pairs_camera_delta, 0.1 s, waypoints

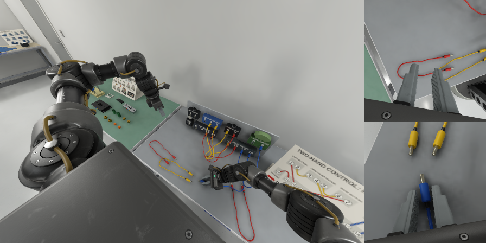R 135 368 749, -61 49 62, 13 -71 69, 20. L -115 -52 701, 23 61 76, 38 66 -65, 20. Base. Head 39 46. Camera 809, 0 -70 -72

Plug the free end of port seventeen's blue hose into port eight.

R: position x=+0 y=-1 z=-1 grip=-20 | L: position x=-1 y=+1 z=+0 rotation rx=-0.1 ry=-0.2 rz=-0.7 | base forward=+0 left=+0 turn_left=+0.1 | head pan=-0.1 tilt=+0.0
